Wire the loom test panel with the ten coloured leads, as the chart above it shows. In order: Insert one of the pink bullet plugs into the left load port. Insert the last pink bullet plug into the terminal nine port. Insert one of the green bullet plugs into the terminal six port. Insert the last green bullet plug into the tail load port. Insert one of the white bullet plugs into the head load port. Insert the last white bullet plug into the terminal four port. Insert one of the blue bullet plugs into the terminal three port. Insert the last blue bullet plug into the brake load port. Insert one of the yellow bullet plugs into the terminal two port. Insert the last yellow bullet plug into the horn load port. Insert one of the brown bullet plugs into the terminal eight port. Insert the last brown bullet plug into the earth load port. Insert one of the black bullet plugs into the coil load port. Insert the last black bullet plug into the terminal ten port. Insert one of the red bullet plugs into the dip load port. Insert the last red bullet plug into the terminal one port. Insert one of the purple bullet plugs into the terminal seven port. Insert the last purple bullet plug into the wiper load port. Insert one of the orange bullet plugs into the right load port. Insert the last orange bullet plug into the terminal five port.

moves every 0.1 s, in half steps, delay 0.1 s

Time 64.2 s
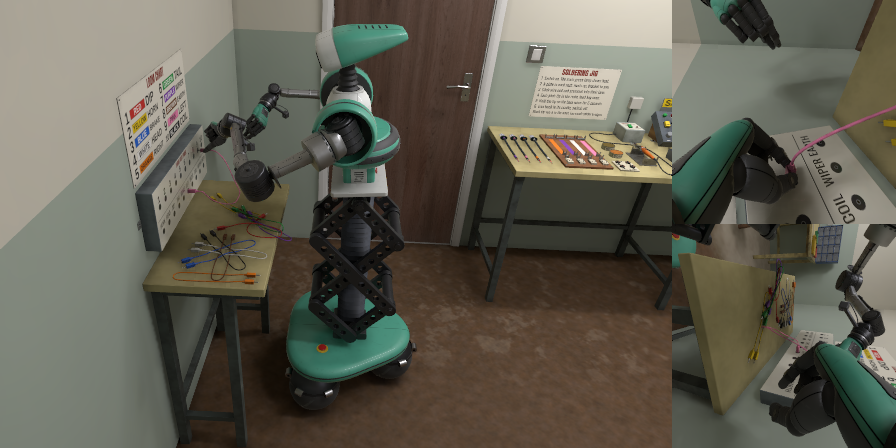C531 R419699740429567477531500405010t515529624i515565626m506544574r490540566l478539560e525664781 L390689685426568504495500400000t517463625i516442627m506455563r490457556l478458551e449668580

Lt503475490i504526489
Lt502484494i502518493
Lt502481493i504520492
Lt502480492i503522491
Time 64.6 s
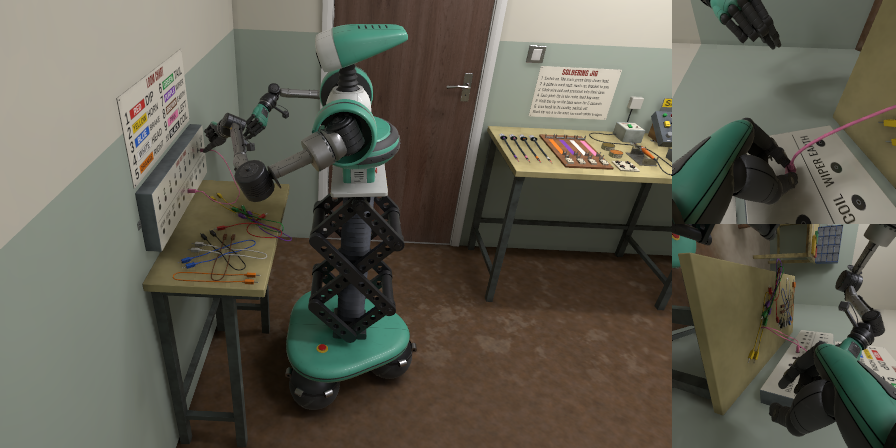C531 R419699740429567477531500405010t515529624i515565626m506544574r490540566l478539560e525664781 L390689685426568504495500400000t517463624i516442627m506455563r490457556l478458551e449668580

hold
Lt502485495i497517493
Lt506484494i489518492
Lt505487496i491514494
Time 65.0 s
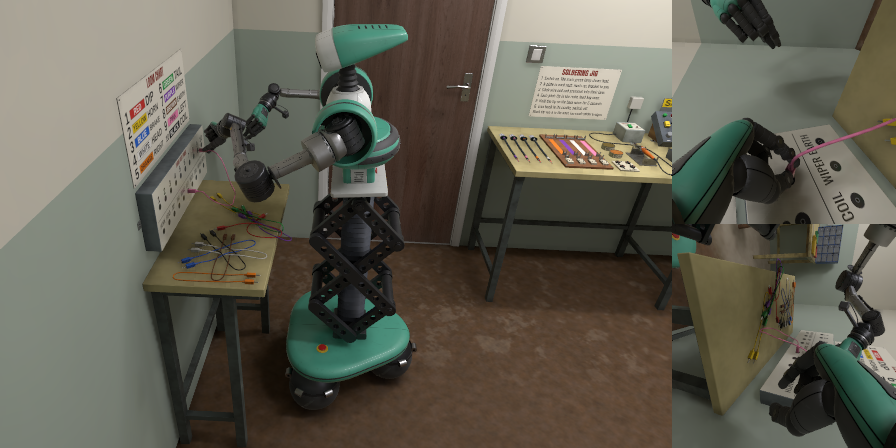C531 R419699740429567477531500405010t515529624i515565626m506544574r490540566l478539560e525664781 L390689684426568503495500400000t512459623i525445626m506455563r490457556l478458551e449668580

L496498500500500500500t505484495i498520492
Lt502482493i501520491m500500501r500500501
Lt501481492i502522490l500500501
Lt500480492i499522490
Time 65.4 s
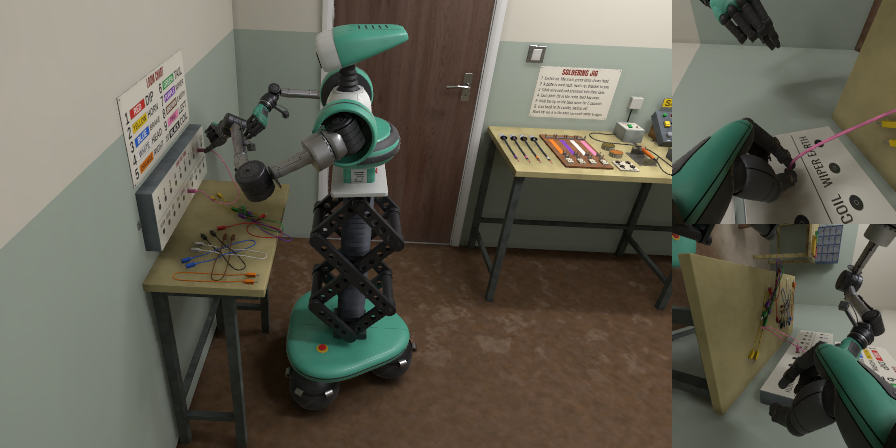C531 R419699740429567477531500405010t515529624i515565626m506544574r490540566l478539560e525664781 L391689685427568503495500400000t517460624i523446626m506455563r490457556l478458551e449668580

Lt500480492i497522490m500500501
Lt503479491i503524489
Lt503477490i503525488l501500500
Lt503476489i503526487
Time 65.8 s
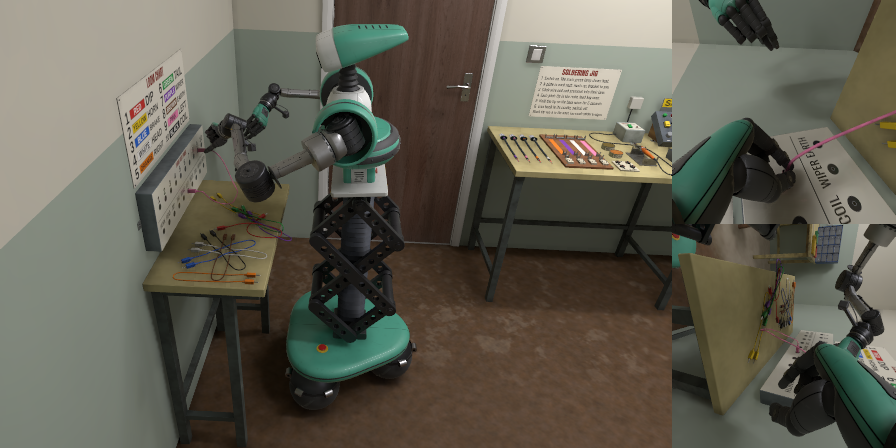C531 R419699740429567477531500405010t515529624i515565626m506544574r490540566l478539560e525664781 L391690685427568503495499400000t515460624i518446626m506455564r490457557l478458552e449668580

hold
Lt503474488i504527486m500500499
Lt504474488i505528485r500500499
hold
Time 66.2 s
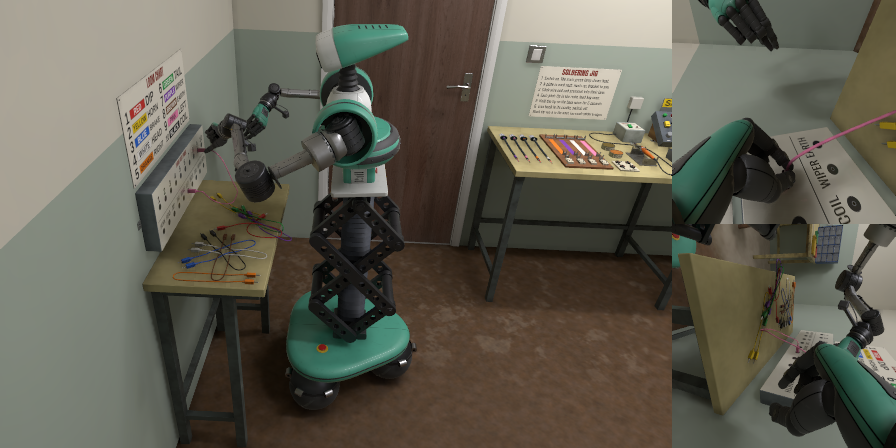C531 R419699740429567477531500405010t515529624i515565626m506544574r490540566l478539560e525664781 L391690685427568503495499400000t515460624i517446626m506455564r490457557l478458552e449668580

hold
hold
L487494499501500515500
L485494501502500529500t504472487i506529485m500500499l500500499
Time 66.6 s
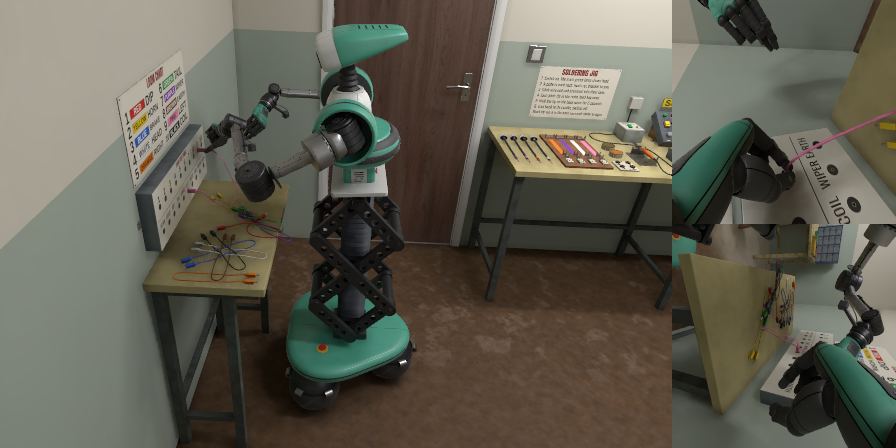C531 R419699740429567477531500405010t515529624i515565626m506544574r490540566l478539560e525664781 L391690685427568503495499400000t515460624i517447626m506455563r490457556l478458552e449668580

L484496498502498533500
L482496497502498533500
L475496497502498535500
L470494495502498533500
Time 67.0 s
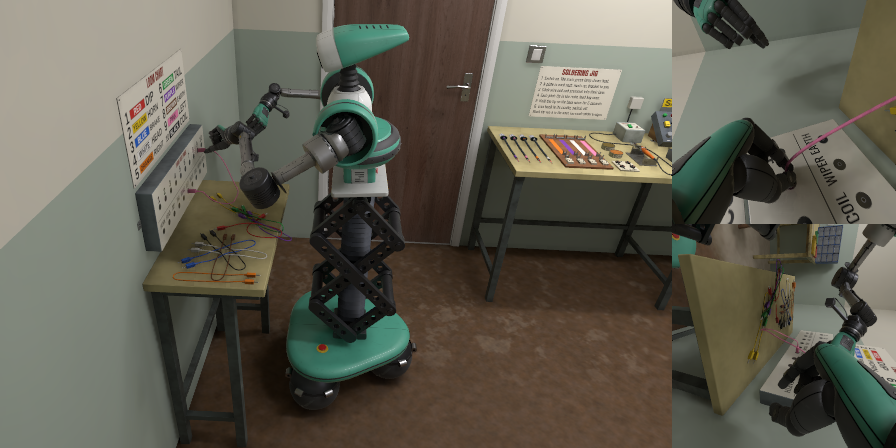C531 R420699740429567477531500405010t515529624i515565626m506544574r490540566l478539560e525664781 L391690685414551504495499400000t515461624i517448625m506455563r490457556l478458551e452673579

L464492493502498524500
L456490492
L449490489
L445490488
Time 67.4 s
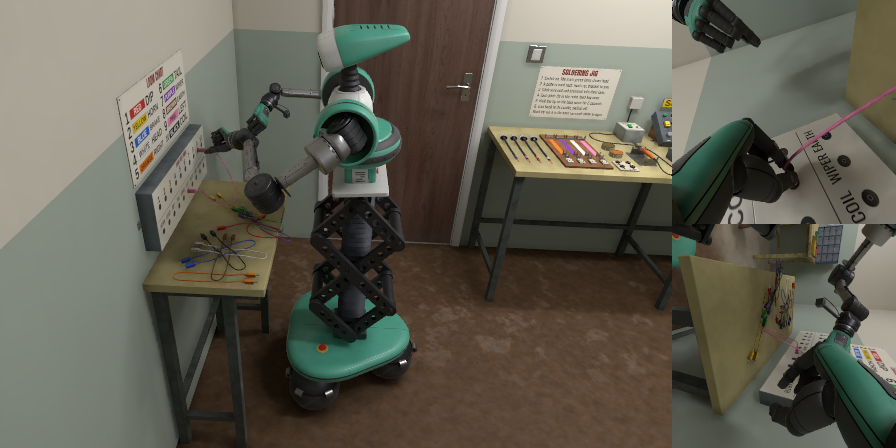C531 R420698740429567477531500405010t515529624i515565626m506544574r490540566l478539560e525664781 L391691686409541505495500400000t518462625i517450625m506455563r490457556l478458551e455677578

L443490487
hold
hold
L463492486t500470486
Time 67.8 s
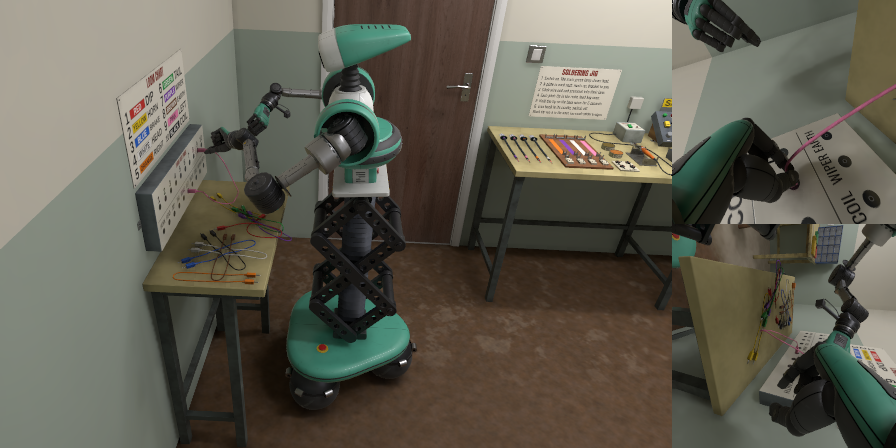C531 R420698740429566477531500405010t515529624i515565626m506544574r490540566l478539560e525664781 L391691686409541505494500400000t519461624i518452624m506455563r490457556l478458551e455677578

L480492486t498480491i503515492m500500503r500501502l500501501
L490492486t496497498i500498499m500501506r500501504l501502505
L503490486t495510500i498486501m500501511r500502508l501503506
L524486488t494513501i498485501l501501507
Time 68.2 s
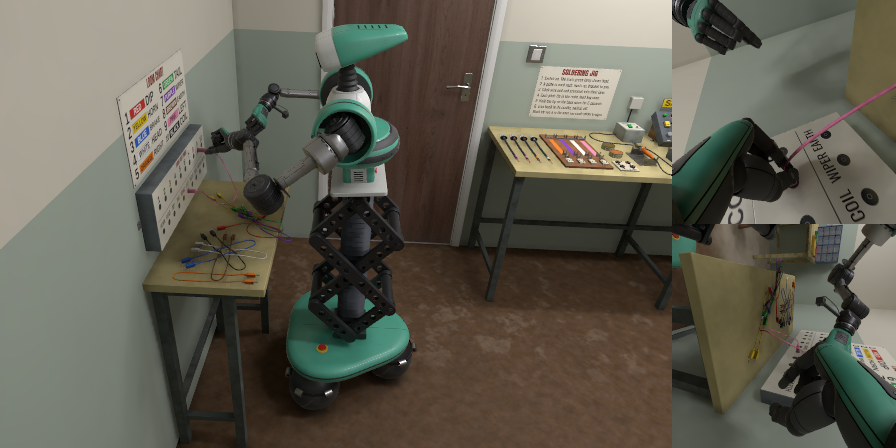C531 R419699740429567477531500405010t515529624i515565626m506544574r490540566l478539560e525664781 L391691685408540504495500400000t520459623i517448625m506456567r490458559l478460553e455678578

L548486493500500500500t494514501i498486500
L571496493499504491500t498506501i499493500r500500502
L577502489498508482500t500501500i500499500r500500502l500500501e506490472
L560512482497512473500
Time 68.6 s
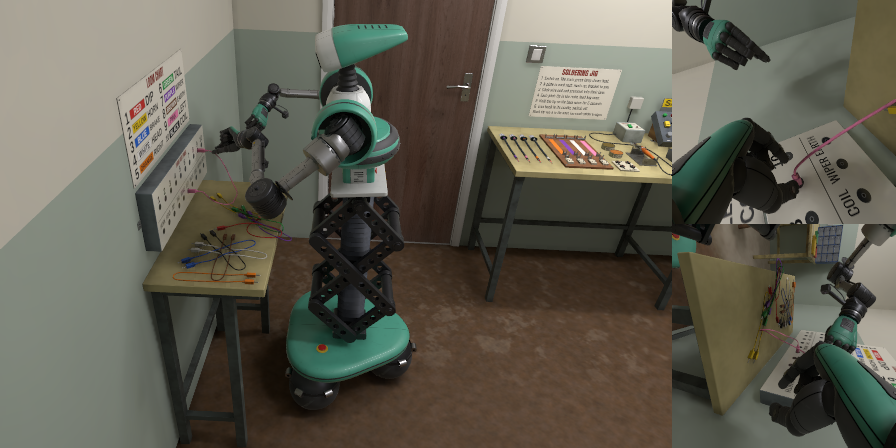C531 R419699740429567477531500405010t515529624i515565626m506544574r490540566l478539560e524664780 L402689682410543505494500400013t514473625i515433625m506456574r490459565l479461559e457679575

L536518479495514468500i500502500
L520522480496514466500
L513524482496514466500
L508524479494514466500
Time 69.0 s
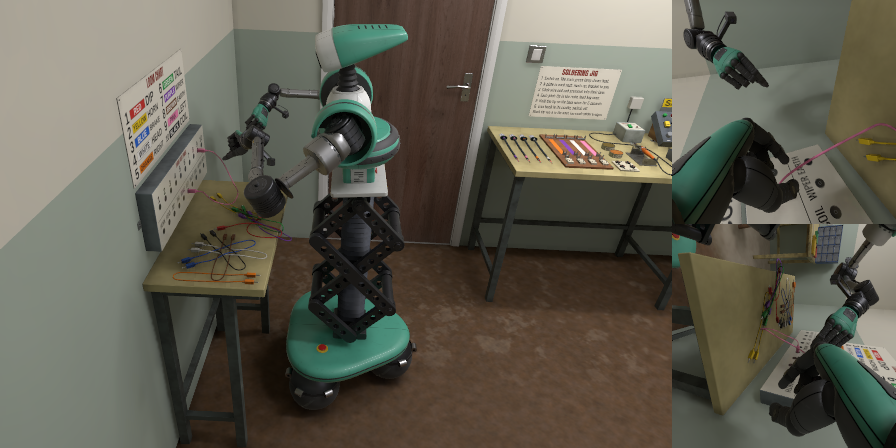C531 R419699740429567477531500405010t515529624i515565626m506544574r490540566l478539560e525665781 L410694679422562512484499401011t515472624i515435625m506456574r490460566l479461559e458674568

L503524480492516465500
L502528479491516467500
L502532477492518469500
L507544471496524481500
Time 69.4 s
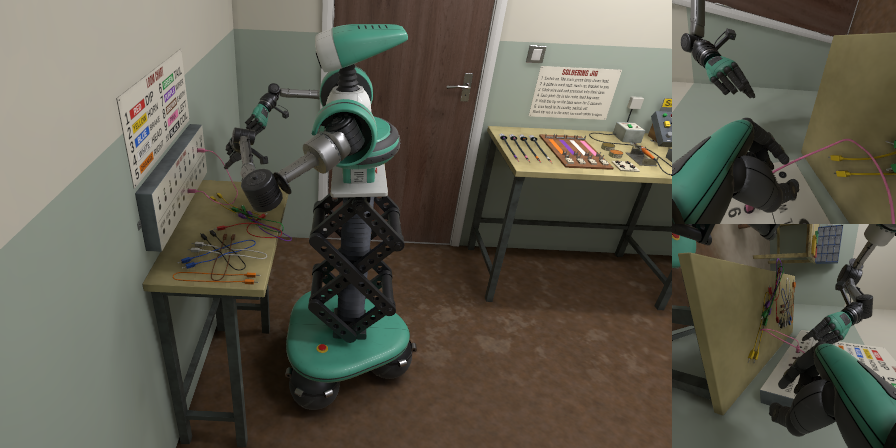C531 R419699740429567477531500405010t515529624i515565626m506544574r490540566l478539560e525665781 L412701675441579516472499404011t515472624i515435625m506456574r490460566l479461559e456667564

L510556463500528496500
L512560462505528508500
L513560466510526519500
L512570468512524524500
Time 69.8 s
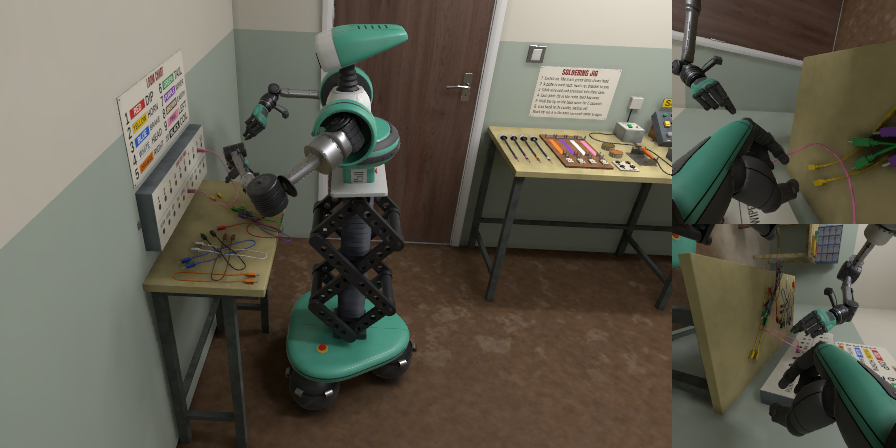C531 R419699740429567477531500405010t515529624i515565626m506544574r490540566l478539560e525665781 L414712668446579528454500411011t515472624i515435625m506456574r490460566l479461559e461667559

L510578469513524522500
L506574474511518517500
L504564484506510511500
L502550494502506505500
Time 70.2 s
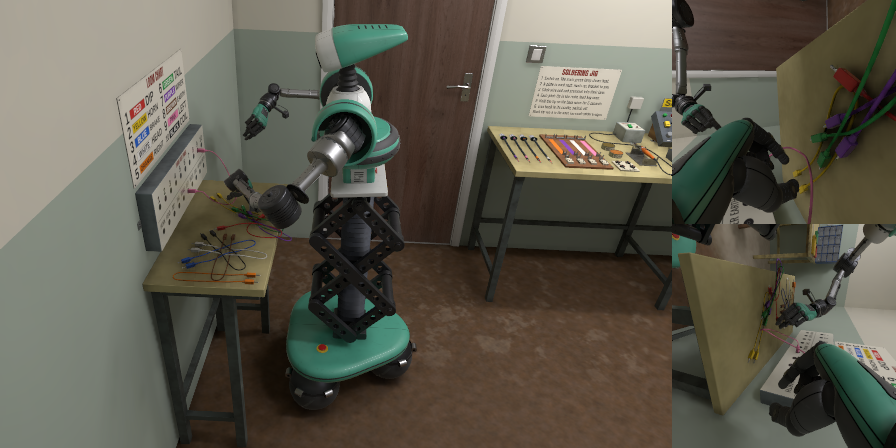C531 R419699740429567477531500405010t515529624i515565626m506544574r490540566l478539560e525665781 L416728662441568543442500419011t515472624i515435625m506456574r490460566l479461559e469673553

L500534500e502512507
L500518500e499502504
hold
hold
